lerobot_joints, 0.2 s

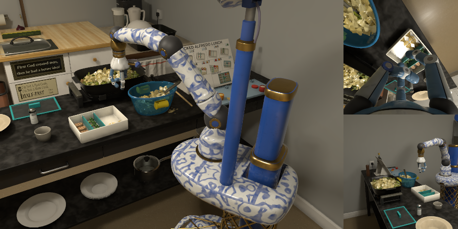R joints -13 34 -27 68 15 82 -93, 590 -29 1053, -1 0 -100, 17 98 0, 31, tips 0 29 102, 18 10 146, -19 11 146. Torso joints 495. Base. Camera -333 1039 1690, 44 -75 -50, -85 -52 2
{"j1.pos": -12.7, "j2.pos": 33.9, "j3.pos": -27.3, "j4.pos": 67.7, "j5.pos": 14.9, "j6.pos": 82.5, "j7.pos": -92.6, "grip.pos": 22, "thumb_x.pos": 0.0, "thumb_y.pos": 28.8, "thumb_z.pos": 101.9, "index_x.pos": 17.9, "index_y.pos": 10.4, "index_z.pos": 146.2, "middle_x.pos": -18.7, "middle_y.pos": 10.9, "middle_z.pos": 146.4, "t1.pos": 495.2, "forward.pos": 0.0, "left.pos": 0.0, "turn_left.pos": 0.0}

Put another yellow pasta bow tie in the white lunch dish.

{"j1.pos": -12.7, "j2.pos": 33.8, "j3.pos": -27.3, "j4.pos": 67.8, "j5.pos": 14.9, "j6.pos": 82.5, "j7.pos": -92.6, "grip.pos": 22, "thumb_x.pos": 0.0, "thumb_y.pos": 28.8, "thumb_z.pos": 101.9, "index_x.pos": 17.6, "index_y.pos": 10.3, "index_z.pos": 146.1, "middle_x.pos": -18.5, "middle_y.pos": 10.9, "middle_z.pos": 146.4, "t1.pos": 495.2, "forward.pos": -13.3, "left.pos": -17.2, "turn_left.pos": -3.0}
